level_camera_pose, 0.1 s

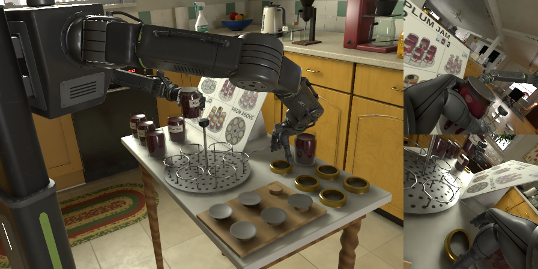R 208 479 946, 0 100 0, -32 0 95, 80, tips 12 -7 104, 17 85 106, 3 86 105, -10 86 103, -24 86 87. L -58 356 1128, 16 17 -97, -99 3 -15, 58, tips 12 1 105, 17 -69 105, 3 -70 106, -11 -72 102, -24 -73 91. Base. Camera 532, -3 39 92, 100 7 0
R552620487500600500468500595080t500500500i500500500m500500500r500500500l500500500 L486589532516517403401503485058t500500500i500500500m500500500r500500500l500500500 B500500500

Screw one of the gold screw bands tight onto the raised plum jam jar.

R552627487500600500468500595080i500501500 L486589532516517403401503485043t500461498i500525495m501513497r500508500l501508501
